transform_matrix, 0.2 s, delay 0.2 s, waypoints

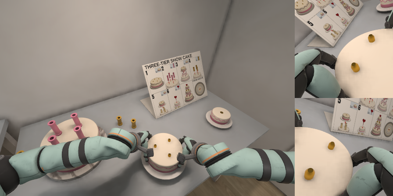R 488 -124 69, 6 34 -94, 98 -18 0, 81, tips 11 -9 103, 17 89 104, 3 87 105. L 508 -8 69, -6 -34 -94, -99 17 0, 81, tips 9 8 104, 16 -89 104, 4 -84 106. Base. Head 0 25. Camera 212 -1 565, 78 0 -63, 0 -100 0
right matrix: 0.170 0.984 0.060 0.488 0.923 -0.180 0.340 -0.124 0.345 -0.002 -0.938 0.069; gripper: 0.081; thumb: 0.011 -0.009 0.103; index: 0.017 0.089 0.104; middle: 0.003 0.087 0.105
left matrix: -0.157 -0.986 -0.060 0.508 -0.926 0.168 -0.338 -0.008 0.343 0.002 -0.939 0.069; gripper: 0.081; thumb: 0.009 0.008 0.104; index: 0.016 -0.089 0.104; middle: 0.004 -0.084 0.106
base: 0.000 0.000 0.000
head: 0.002 0.437

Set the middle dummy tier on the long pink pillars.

right matrix: 0.167 0.984 0.064 0.488 0.925 -0.179 0.336 -0.124 0.342 0.003 -0.940 0.084; gripper: 0.068; thumb: 0.013 -0.005 0.105; index: 0.018 0.089 0.104; middle: 0.003 0.081 0.105
left matrix: -0.146 -0.988 -0.057 0.508 -0.929 0.156 -0.337 -0.008 0.341 0.004 -0.940 0.084; gripper: 0.069; thumb: 0.014 0.005 0.105; index: 0.017 -0.086 0.105; middle: 0.004 -0.086 0.105
base: 0.000 0.000 -0.001
head: 0.005 0.439
